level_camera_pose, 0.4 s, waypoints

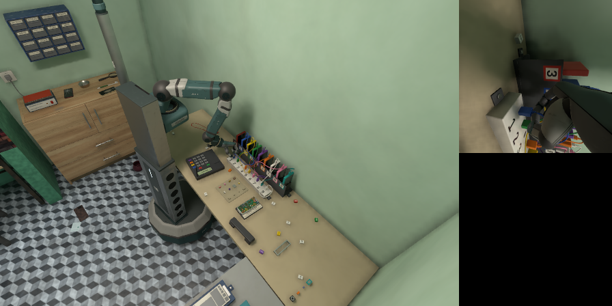R 59 1191 1093, 47 70 -53, 79 -6 61, 0, tips 17 40 105, 20 51 105, 7 45 65. Base. Camera 1249, 1 73 69, 100 -1 0
R515798523547570447579494561000t500500500i500500500m500500500 B500500500

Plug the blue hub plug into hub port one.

R514798523547570447578494562017t500484502i498518503m500499511
